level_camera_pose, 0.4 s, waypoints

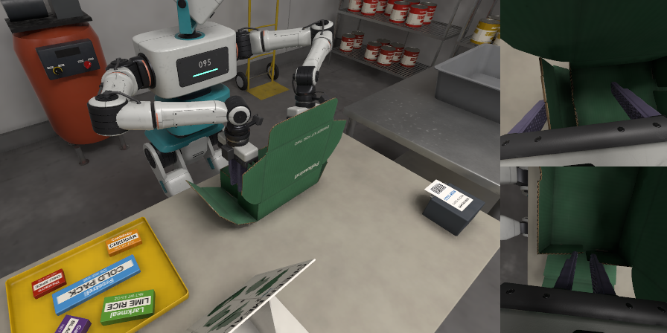R -31 647 671, -1 100 0, 63 0 -77, 27. L 190 636 810, 3 94 -33, -75 -19 -63, 116. Base. Camera 734, 1 65 76, 100 -1 0
R492662418499600500563500423027 L547659452503594467425481437116 B500500500

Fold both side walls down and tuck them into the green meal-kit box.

R492664417499600500563500423030 L546656450470574440440436451126
